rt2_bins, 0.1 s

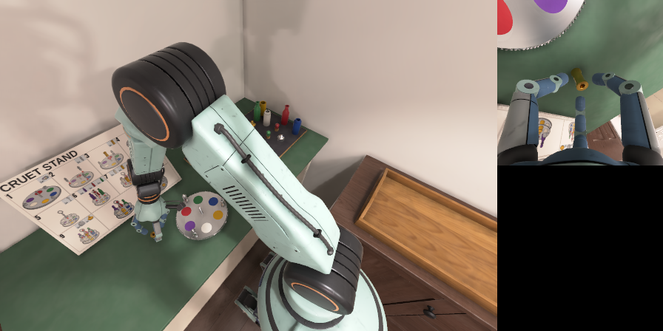R 418 181 853, -10 34 -93, -27 89 36, 43, tips 0 -29 147, 25 15 147, -25 15 146. Base. Camera 23 153 1504, 41 -47 -78, -76 -65 0

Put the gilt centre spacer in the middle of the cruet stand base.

0 128 130 130 111 123 129 178 128 128 128 128 128 128 128 128 128 128 128 128
